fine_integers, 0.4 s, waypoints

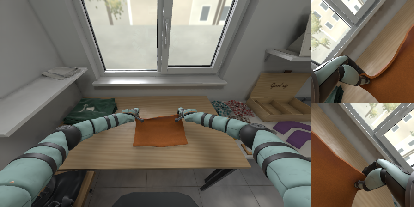R 634 -184 933, 24 2 -97, 97 9 24, 0, tips 13 28 105, 19 41 105, 3 41 106. L 630 136 933, 24 -1 -97, -97 7 -24, 0, tips 12 -29 106, 15 -40 105, 6 -39 106. Base. Head 0 40. Camera 86 0 1533, 75 0 -66, 0 -100 0
63399,-18382,93251,19954,21935,2643,48,1326,2816,10540,1919,4118,10520,285,4131,10644,62987,13570,93313,-20147,21683,-2620,0,1212,-2891,10608,1478,-4042,10466,614,-3862,10592,0,0,0,16,7001

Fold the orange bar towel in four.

67308,-18348,90662,19606,21586,3302,0,1491,5104,9654,1567,2762,9858,407,3273,10172,66897,13617,90680,-19817,21341,-3300,0,1434,-5483,9599,1669,-2858,9921,381,-3128,10120,14,-6,-4,13,7001
